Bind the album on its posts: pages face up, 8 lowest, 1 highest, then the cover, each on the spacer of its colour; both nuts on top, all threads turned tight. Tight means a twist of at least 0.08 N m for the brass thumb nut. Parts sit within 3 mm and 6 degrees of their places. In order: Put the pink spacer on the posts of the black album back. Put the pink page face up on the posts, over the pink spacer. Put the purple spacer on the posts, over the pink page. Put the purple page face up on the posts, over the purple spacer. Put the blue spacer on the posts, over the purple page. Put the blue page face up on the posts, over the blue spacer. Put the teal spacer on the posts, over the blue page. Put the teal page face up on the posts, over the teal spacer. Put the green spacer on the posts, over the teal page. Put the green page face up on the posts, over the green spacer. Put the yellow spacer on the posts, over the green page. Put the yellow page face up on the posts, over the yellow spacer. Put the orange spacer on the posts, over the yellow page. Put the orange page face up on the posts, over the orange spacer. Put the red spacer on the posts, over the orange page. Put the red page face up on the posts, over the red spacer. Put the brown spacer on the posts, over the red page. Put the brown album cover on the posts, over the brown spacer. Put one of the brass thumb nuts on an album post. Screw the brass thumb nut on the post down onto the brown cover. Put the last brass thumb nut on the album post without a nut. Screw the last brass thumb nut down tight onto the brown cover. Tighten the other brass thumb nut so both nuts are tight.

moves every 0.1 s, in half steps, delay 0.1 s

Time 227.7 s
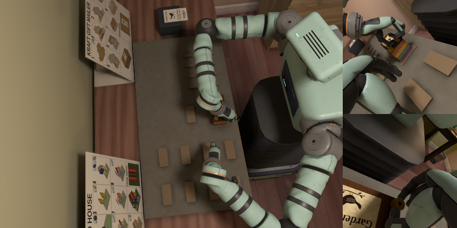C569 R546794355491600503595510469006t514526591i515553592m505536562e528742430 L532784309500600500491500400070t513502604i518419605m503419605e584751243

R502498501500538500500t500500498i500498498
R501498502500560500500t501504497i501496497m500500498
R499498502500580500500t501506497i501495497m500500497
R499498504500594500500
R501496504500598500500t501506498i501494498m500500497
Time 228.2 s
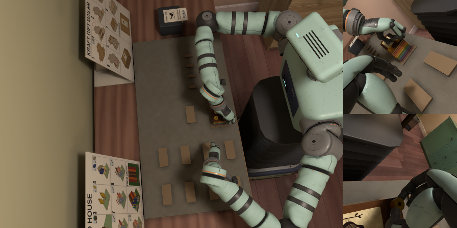C569 R546795355493599508566511425006t514525590i515552591m505536560e528741438 L532784309500600500491500400070t513502604i518419605m503419605e584751243

R501496504498598501500e506470527
R501498504498598501500m500500497
R501498504500598500500
R501498504500600500500
R503498503501600502500m500500498
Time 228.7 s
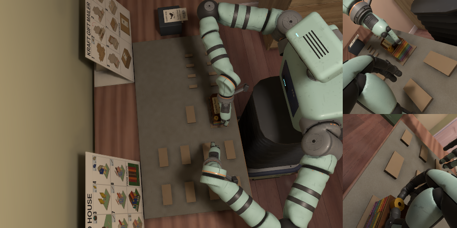C569 R546795355503599510479511403006t514525590i516552592m505536556e530733444 L532784309500600500491500400070t513502604i518419605m503419605e584751243

R503496503501600502500
R503498503501598502500
R503498503501582502500m500501498
R502496501501562502500
R502496501501536502500
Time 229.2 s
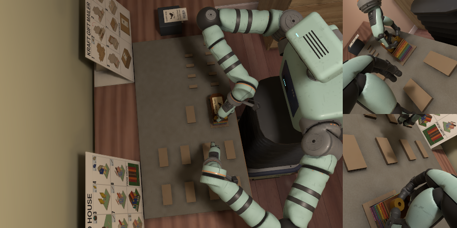C569 R546795356509599505413510452006t514525590i516552592m505537554e528726429 L532784309500600500491500400070t513502604i518419605m503419605e584751243

hold
hold
hold
R502498501500492500500t501503499i500497499
R502498501500476500500t500499500i499500500e496526526
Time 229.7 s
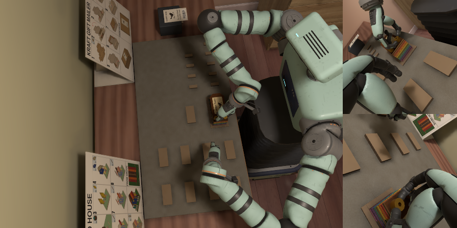C569 R546794355509600504409510460007t513525590i516552592m505537553e529723424 L532784309500600500491500400070t513502604i518419605m503419605e584751243

R502498501500450500500i500501500
R502498501500426500500t500498500i501502500
R501498502500404500500t500498500i501503500
R502498501500392500500i500502500
R502498501499386498500
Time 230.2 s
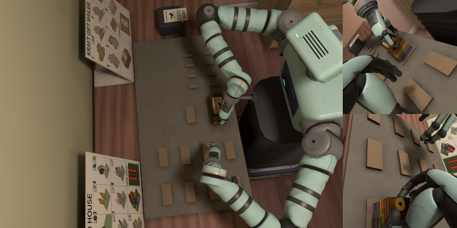C569 R546795356504599510452511413010t513523590i516555592m505537553e529732438 L532784309500600500491500400070t513502604i518419605m503419605e584751243

R502496499499384498500i500501500
R501496498498386499500t500501500i500501500m500500501
R501496498498386501500
R504498499500384500500i499500500m500499504
R504498501500386500500t501500500i499500499m500500505
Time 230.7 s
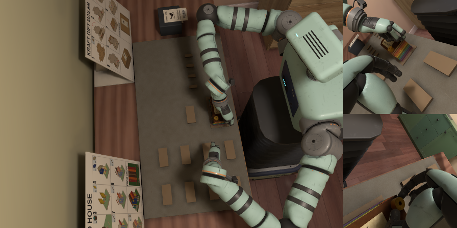C569 R546795355494599509555511417011t513523590i516556592m505537554e529736442 L532784309500600500491500400070t513502604i518419605m503419605e584751243

R505496503499404498500m500500505
R505496503500426500500m500500505
R504496501500458500500
hold
R501498504m500500501
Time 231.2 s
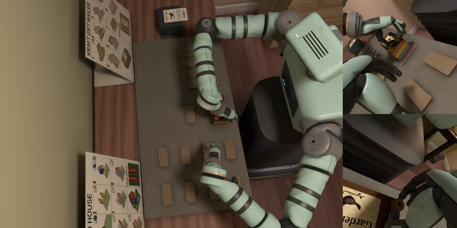C569 R547794354491600503595510470011t514523590i515556591m505537561e528741430 L532784309500600500491500400070t513502604i518419605m503419605e584751243

Rm500500501
hold
hold
Rt500505500i500495500
hold
R501498502501506502500i500495500
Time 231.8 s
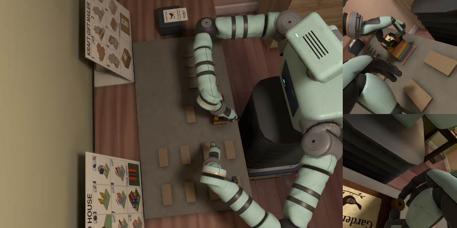C569 R547794355491600503595510469008t514525591i515554592m505537562e528741430 L532784309500600500491500400070t513502604i518419605m503419605e584751243

R502498501501516502500t500499499i500500499
R501498502498538501500t501501498i501497498m500500499
R501498502498560501500t501504497i501495497m500500497
R501498504500580500500t501506498
R499496504500592500500i501495498m500500497
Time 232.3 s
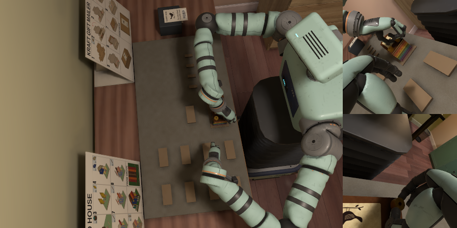C569 R546795355492599507578511438006t514525590i515552591m505537560e528741435 L532784309500600500491500400070t513502604i518419605m503419605e584751243

R499496502498598501500m500500497
R501498502498598501500i501495498e506466527
R501498504498598501500t501505498m500500497
R501496504500598500500
R501496504500600500500
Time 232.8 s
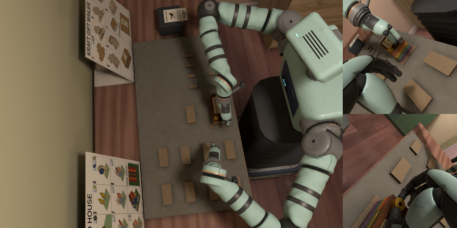C569 R546795355500599511497511401006t514526590i515552591m505537556e530732444 L532784309500600500491500400070t513502604i518419605m503419605e584751243

R503498503498600501500i500494498m500500498
R503498503499598502500
R501496504501596502500
R503496503501582502500t501505498i501494498m500501499
R502498501501564502500
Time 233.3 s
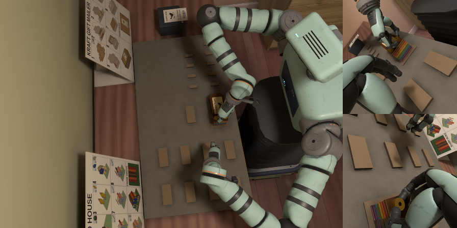C569 R546795356508599505419510442006t514526590i515552591m505537554e528726432 L532784309500600500491500400070t513502604i518419605m503419605e584751243

R501498502501536502500
hold
R501498504502502499500
hold
hold
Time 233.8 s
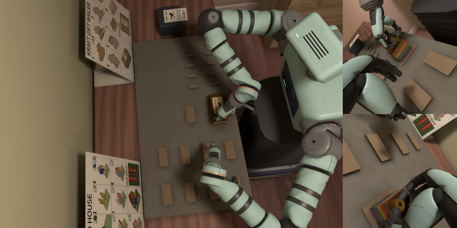C569 R546794355509600504408510461006t514526590i515552592m505538553e529721423 L532784309500600500491500400070t513502604i518419605m503419605e584751243

R501498504500490500500t501504499i500496498
R503498503500476500500t500501499i500499499
R502498501500452500500t500499500i500501500
R502498501500426500500i500501500
R502498501500404500500t499498500i500502500
